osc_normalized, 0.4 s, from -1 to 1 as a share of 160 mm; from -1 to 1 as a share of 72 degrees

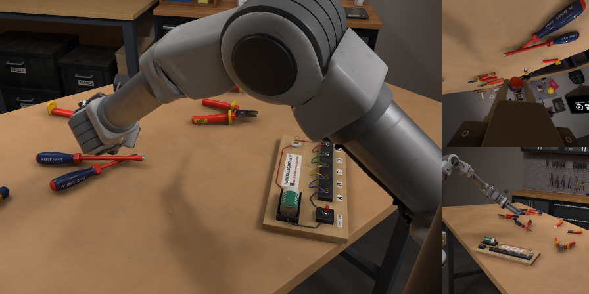R 386 574 132, 83 20 -52, -4 95 30, 27. Camera -281 270 556, 83 13 -54, 17 -99 2

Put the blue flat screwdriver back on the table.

[-0.310, 0.287, -0.409, -0.187, -0.094, 0.157, 0.99]
